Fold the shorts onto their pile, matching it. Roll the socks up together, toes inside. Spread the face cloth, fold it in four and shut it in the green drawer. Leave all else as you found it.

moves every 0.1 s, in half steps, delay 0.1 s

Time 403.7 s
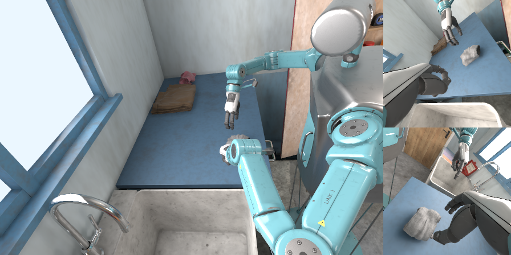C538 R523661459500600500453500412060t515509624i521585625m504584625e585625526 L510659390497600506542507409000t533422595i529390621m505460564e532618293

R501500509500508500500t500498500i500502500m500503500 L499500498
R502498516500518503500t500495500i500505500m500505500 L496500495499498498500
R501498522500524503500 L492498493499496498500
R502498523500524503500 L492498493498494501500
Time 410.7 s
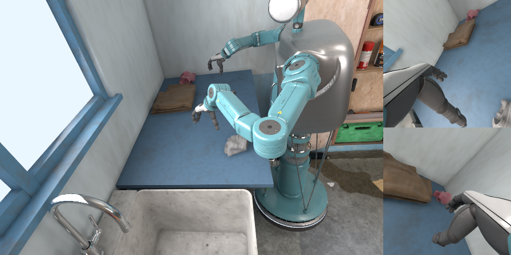C538 R513656592486598514432480571070t515505624i521589625m504589625e589627619 L492656457500600500576500434096t515512623i522394624m504394625e538613373

B519484508
B529474512
B533470514
B529473513
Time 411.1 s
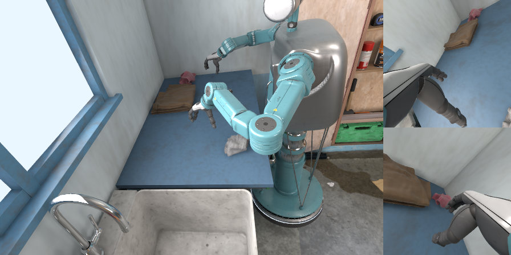C538 R506656598485598515431479569070t515505624i521589625m504589625e580627626 L487656462500600500577500436096t515512623i522394624m504394625e535613380

B519482509
hold
hold
hold
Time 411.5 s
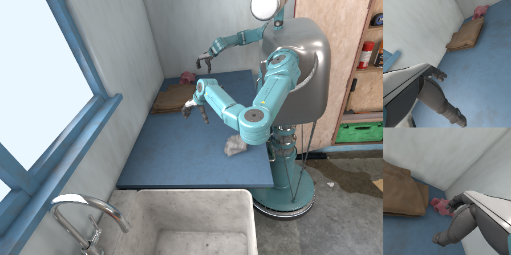C538 R495657606485598514429480567070t515505624i521590625m504589625e569627636 L481656469500600500579499438096t515512623i522394624m504394625e532613388

hold
hold
hold
hold
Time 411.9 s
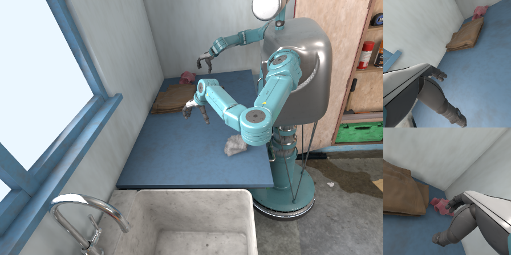C538 R496656605485598514429479567070t515505624i521590625m504589625e570627635 L481656468500600500579500438096t515512623i522394624m504394625e532613387

E498497
E488482
E476465
E470458
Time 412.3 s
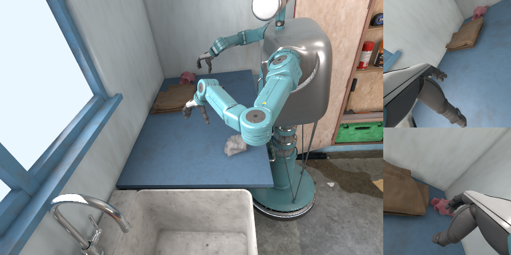C538 R496656605485598514429479567070t515505624i521590625m504589625e570627635 L482656468500600500579500438096t515512623i522394624m504394625e532613387

E477468
hold
hold
hold
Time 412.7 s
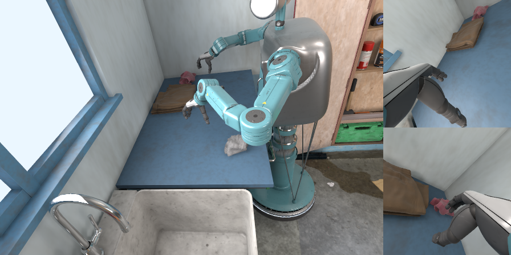C538 R496656605485598514429479567070t515505624i521590625m504589625e570627635 L482656468500600500579500438096t515512623i522394624m504394625e532613387

hold
hold
hold
R485502511500496500500
R472504523499492498500
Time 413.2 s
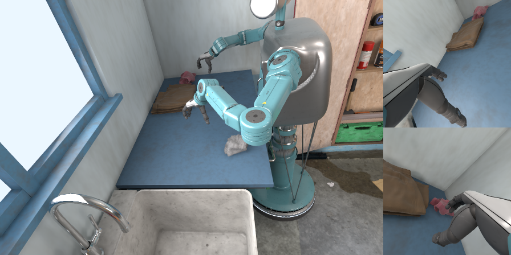C538 R496656605485598514429479567070t515505624i521590625m504589625e570627635 L482656468500600500579500438096t515512623i522394624m504394625e532613387

R464508532499492498500
R459508535499490498500
R456510535499488498500
R456512538499488498500
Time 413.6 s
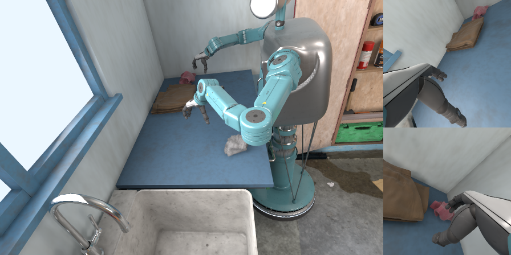C538 R488658612486598512424481562070t515505624i521590625m504589625e571626636 L482656468500600500579500438096t515512623i522394624m504394625e532613387

R454514539498488497500
R452514540498488497500
R455516540498488497500
R457518539498488497500
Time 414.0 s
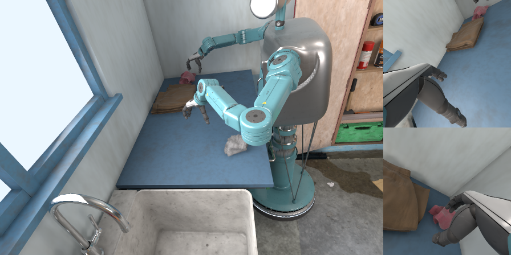C538 R478661620488599509418485555070t515505624i521590625m504589625e570625636 L482656468500600500579500438096t515512623i522394624m504394625e532613387

R458518538496490498500
R462518536496490498500
R466516532498490497500
R470514527499492498500
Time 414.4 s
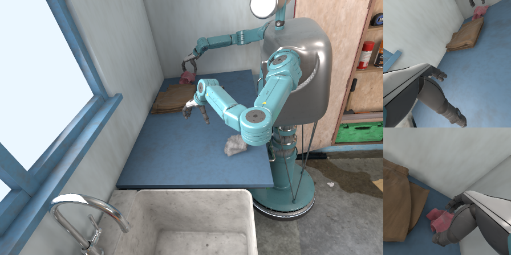C538 R469665628490599506413489548070t515505624i521590625m504589625e567626634 L482656468500600500579500438096t515512623i522394624m504394625e532613387

R483510517499496498500
hold
hold
hold
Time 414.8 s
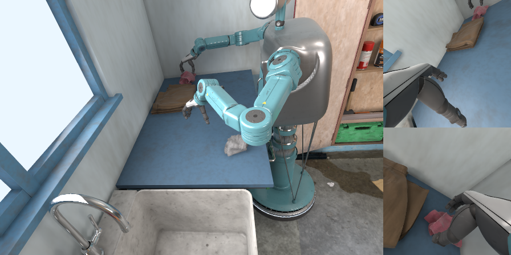C538 R466667631491600504412490546070t515505624i521590625m504589625e564626633 L482656468500600500579500438096t515512623i522394624m504394625e532613387

R500500500
R498500501t500504500i500496500m500497500
R490504503500504500500t500510500i500490500m500492500e490494497
R482508506499508498500t500514500i500487500m500488500e480496490
R476510508499510498500t500512500i500487500m500488500
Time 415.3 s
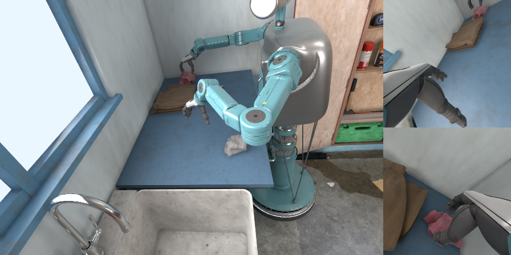C538 R465667632491600505413490548059t515510624i521583625m504584625e563626633 L482656468500600500579500438096t515512623i522394624m504394625e532613387

R476512508499510498500t500511500i500489500m500488500
R475512511499510498500t501507499i500495499m500498499
R475514511499512498500t500498500i500499500m500499500
R474516509499512498500t500501500i500499500m500498500
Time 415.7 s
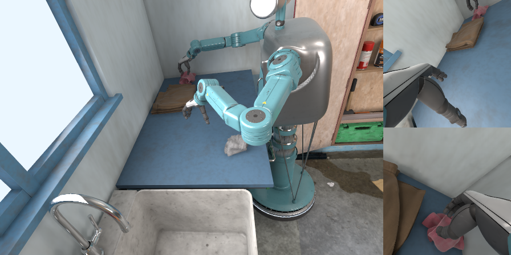C538 R460670634493600504417492555035t515522624i521571625m504574625e557626629 L482656468500600500579500438096t515512623i522394624m504394625e532613388

R474518509499512496500t500508499i500494500m500495500
R477518509499514496500t502525494i499484497m500491498
R479520508499514498500t500501500i500500501m500499500
R482522506499514498500
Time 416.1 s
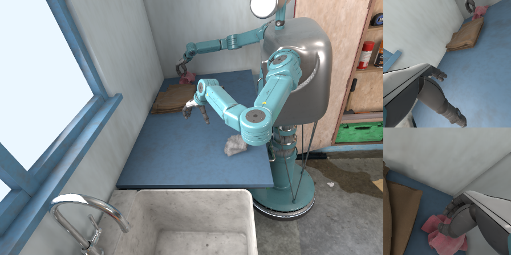C538 R455674636496600503422495563016t516534622i521563624m504568624e550627623 L482656468500600500579500438096t515512623i522394624m504394625e532613388

R485522506499514498500
R489522505499512498500i500503500
R494522505499510498500t500498501
R495524504499506498500
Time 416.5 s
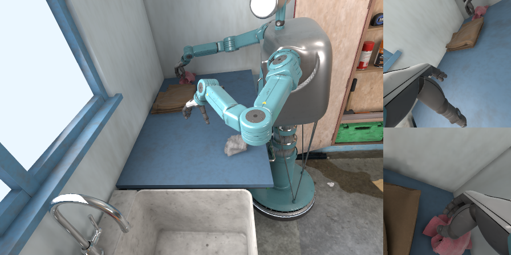C538 R452679637498600502428497570031t515524624i521570626m504571625e544628618 L482656468500600500579500438096t515512623i522394624m504394625e532613388

R497526502
R498526501
R498526501
R498526501
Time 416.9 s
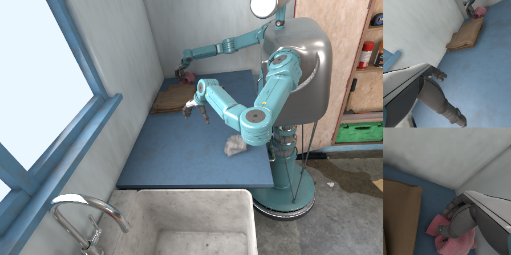C538 R451684637499600502430498571032t515523625i521570625m504571625e542629615 L482656468500600500579500438096t515512623i522394624m504394625e532613388

R498524501
R500524500
R500524500
R500524500
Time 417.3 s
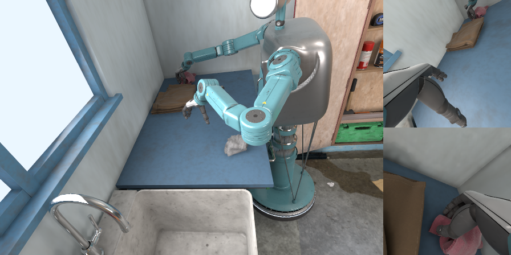C538 R451690637499600502430498571032t515523625i521570625m504571625e542631613 L482656468500600500579500438096t515512623i522394624m504394625e532613388

R498520501
R500512500
R500504500
hold
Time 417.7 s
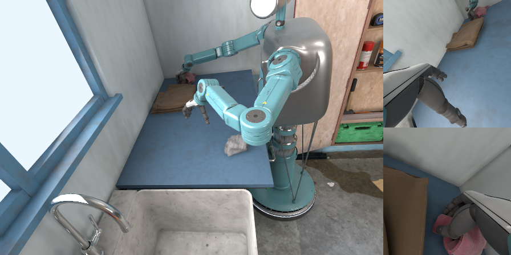C538 R451692638499600502430498571032t515524625i521570625m504571625e541632611 L482656468500600500579500438096t515512623i522394624m504394625e532613388

hold
R502506499t500506500i500495500m500495500
R503506498501500502500
R505506496
R505508496t501506500i500495500m500495500
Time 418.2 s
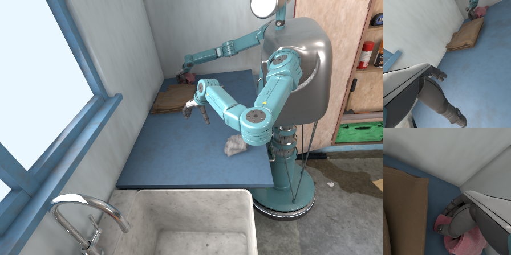C538 R451693637498600502430497571024t515527625i521566625m504567625e541632611 L482656468500600500579500438096t515512623i522394624m504394625e532613388

R505508496i500495500m500495500
R506506498503502500500t501505500i500495500m500495500
R506508498t501505500i500495500m500495500
R505508496501500502500t500505500i500495500m500495500
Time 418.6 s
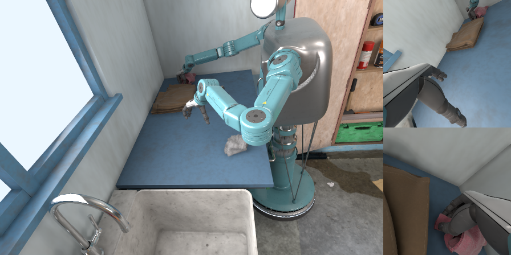C538 R452693636497600503430496571014t515532625i521561625m504562625e543633613 L482656468500600500579500438096t515512623i522394624m504394625e532613388

R503508498501500502500t500505500i500495500m500495500
R504508499502500503500t501506500i500495500m500494500
R504508499504500502500t501503500i500494500m500493500
R503508500504500502500t501501499i500494500m500493499
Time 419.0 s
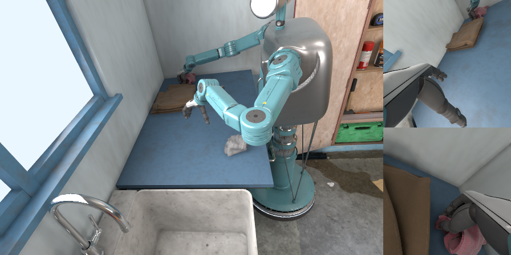C538 R453692636495600504430494571007t515535625i521556626m504558627e544634614 L482656468500600500579500438096t515512623i522394624m504394625e532613388

R502508499i500493499m500492498
Rt500504499i500493498m500496498
Rt502519494i499488495m500493496
Rt504533486i498481490m501489493
Rt506543478i497474485m501485491
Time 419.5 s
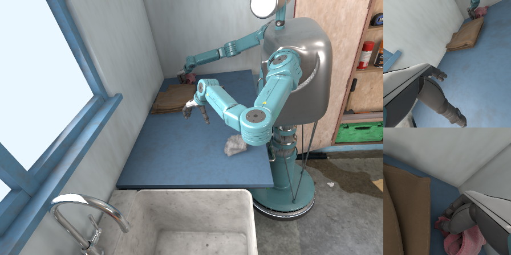C538 R453692636495600505430492571004t515534625i521551626m504554626e545634614 L482656468500600500579500438096t515512623i522394624m504394625e532613388

hold
Rt506540479
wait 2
R502496503
R506484505501498502500
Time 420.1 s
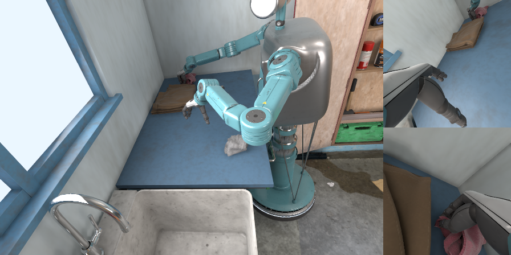C538 R453693635495600505430492571001t515537624i521552626m505554625e545635614 L482656468500600500579500438096t515512623i522394624m504394625e532613388

R505474506502496503500
R505470506e511486522
R504466505501498502500
R505464506503496500500
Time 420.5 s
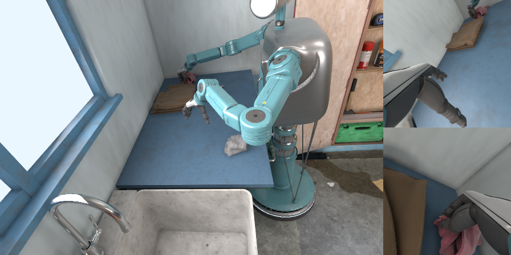C538 R454688637493600506429491570001t515537624i521552626m505554625e547633618 L482656468500600500579500438096t515512623i522394624m504394625e532613388

R505460506502496503500
R504458505502496503500
R504456505
R501454504502496503500
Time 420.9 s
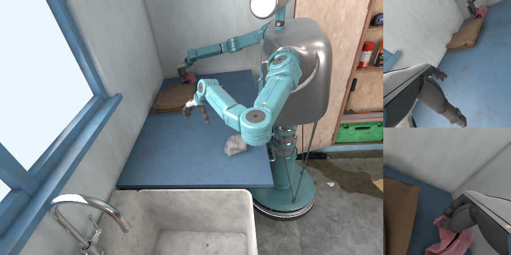C538 R455679638491599508427488568001t515537624i521552626m505554625e550630622 L482656468500600500579500438096t515512623i522394624m504394625e532613387

R502452506504494505500
R502448506505494506500
R501442504506494508500
R498440504509492508500
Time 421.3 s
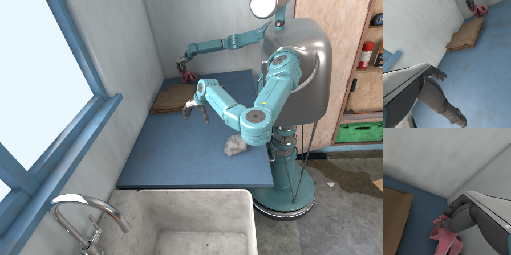C538 R455669639488599510425484565001t515537624i521552626m505554625e553627625 L482656468500600500579500438096t515512623i522394624m504394625e532613387

R499438506510492510500
R499436506508492511500e516476518
R498432507508492511500
R496430505508492511500
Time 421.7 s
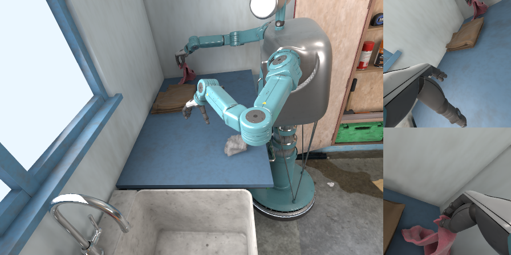C538 R454655640479597516423474559001t515537624i521553626m505554625e556623629 L482656468500600500579500438096t515512623i522394624m504394625e532613387

R497430502509492513500
R497430502509492513500
R497428502509492513500
R497428500508490514500
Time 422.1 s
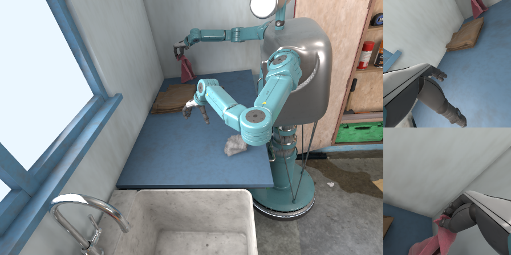C538 R453640642470593521423463552001t515538624i521553626m505554625e558619632 L482656468500600500579500438096t515512623i522394624m504394625e532613387

R498430497508490514500
R499430496508490514500e510478510
R498430494508490514500e510478510
R498428494508490514500
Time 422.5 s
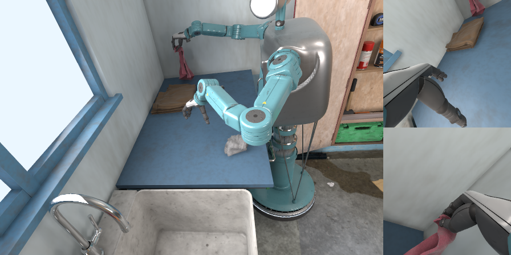C538 R452624641459588524424452544000t516538624i521553626m505554625e560615634 L482656468500600500579500438096t515512623i522394624m504394625e532613388

R498430494508490514500
R500432493506490515500
R501434494506490515500
R500434497508490514500
